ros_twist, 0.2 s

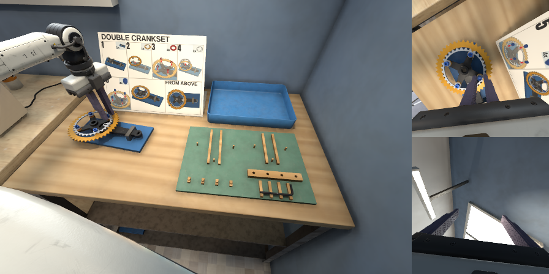R 385 -15 1883, 63 71 32, 44 2 -90, 128. L 467 558 931, 0 0 -100, 100 -4 0, 20. Base. Head 22 48. Camera 143 30 1359, 62 26 -74, 38 -92 0

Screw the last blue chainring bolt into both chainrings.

right_twist: {linear: {x: 0.000, y: 0.000, z: 0.000}, angular: {x: 0.00, y: 0.00, z: 0.00}}
right_gripper: {position: 0.128}
left_twist: {linear: {x: 0.002, y: -0.001, z: -0.001}, angular: {x: 0.01, y: 0.01, z: 1.97}}
left_gripper: {position: 0.020}
cmd_vel: {linear: {x: 0.000, y: 0.000}, angular: {z: 0.00}}
head: {pan: 0.00, tilt: 0.00}
